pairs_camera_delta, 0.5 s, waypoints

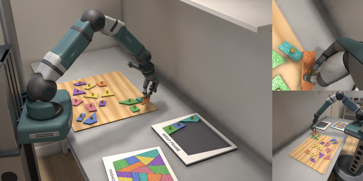R 66 26 1923, -18 95 25, 71 -5 71, 4, tips 21 23 125, 19 44 117, 5 40 64. Base. Camera 985, -4 -89 -46

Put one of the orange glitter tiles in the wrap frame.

position x=+109 y=+78 z=-158 rotation rx=+3.8 ry=+26.4 rz=+16.2 grip=-4 thumb thumb_x=+1 thumb_y=+8 thumb_z=-1 index index_x=+1 index_y=-5 index_z=-3 middle middle_x=+0 middle_y=+0 middle_z=+0 | base forward=+0 left=+0 turn_left=+0.0
